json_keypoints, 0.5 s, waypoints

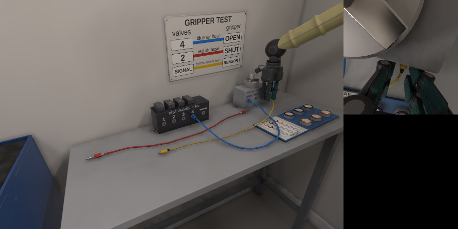R 648 -591 938, -2 1 -100, -38 -92 0, 26. Base. Camera 378 364 1311, 65 -62 -45, -72 -69 -8
{"arm": {"points": [650.9, -592.1, 1057.7, 656.8, -570.1, 937.7, 639.3, -612.2, 937.8]}, "base": [0.0, 0.0, 0.000]}

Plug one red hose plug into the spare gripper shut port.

{"arm": {"points": [645.1, -587.4, 1075.4, 655.7, -557.0, 955.5, 630.2, -615.2, 955.4]}, "base": [0.1, 0.0, 0.000]}
